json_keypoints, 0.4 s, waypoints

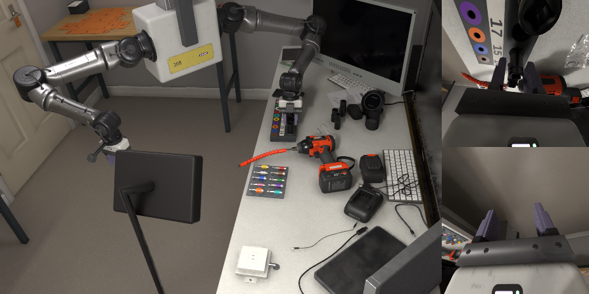R 310 -441 169, 0 0 -100, -84 -55 0, 64. L 394 273 72, 16 -14 -98, 67 75 0, 33. Base. Camera 1524 -594 1091, -71 33 -62, 50 86 -12
{"right": {"points": [310.4, -440.9, 289.1, 345.4, -417.8, 169.1, 275.2, -463.5, 169.1]}, "left": {"points": [374.9, 290.2, 189.6, 412.2, 293.1, 72.5, 376.6, 253.2, 72.4]}, "base": [0.0, 0.0, 0.000]}

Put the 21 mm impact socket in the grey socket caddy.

{"left": {"points": [374.9, 290.4, 254.7, 412.0, 293.4, 137.6, 376.5, 253.5, 137.5]}, "base": [0.1, -0.1, 0.000]}
